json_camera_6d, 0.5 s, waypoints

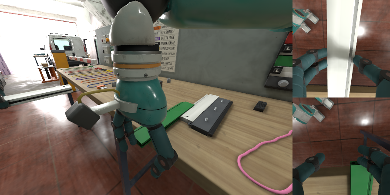R -11 105 196, 0 91 41, -69 -29 66, 59, tips 0 -39 145, 12 38 147, -12 38 147. L -311 2 214, 1 91 41, -69 -29 66, 42, tips 0 29 145, 12 -30 146, -12 -30 146. Base. Head 0 24. Camera 1054, 0 -91 -41
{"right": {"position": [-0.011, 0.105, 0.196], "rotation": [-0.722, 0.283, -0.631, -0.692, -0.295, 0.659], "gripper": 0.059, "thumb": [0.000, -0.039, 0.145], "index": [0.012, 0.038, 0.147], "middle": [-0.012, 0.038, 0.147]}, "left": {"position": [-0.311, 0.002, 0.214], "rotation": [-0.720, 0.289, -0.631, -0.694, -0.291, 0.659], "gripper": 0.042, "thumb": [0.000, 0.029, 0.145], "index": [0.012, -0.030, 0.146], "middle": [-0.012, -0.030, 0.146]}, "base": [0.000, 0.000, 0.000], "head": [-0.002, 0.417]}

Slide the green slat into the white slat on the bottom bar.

{"right": {"position": [0.042, 0.084, 0.242], "rotation": [-0.722, 0.283, -0.631, -0.692, -0.294, 0.660], "gripper": 0.060, "thumb": [0.000, -0.039, 0.145], "index": [0.012, 0.038, 0.147], "middle": [-0.012, 0.038, 0.147]}, "left": {"position": [-0.310, 0.002, 0.214], "rotation": [-0.720, 0.289, -0.631, -0.694, -0.291, 0.659], "gripper": 0.027, "thumb": [0.000, 0.004, 0.137], "index": [0.012, -0.007, 0.139], "middle": [-0.012, -0.009, 0.140]}, "base": [0.000, 0.000, 0.000], "head": [-0.005, 0.417]}
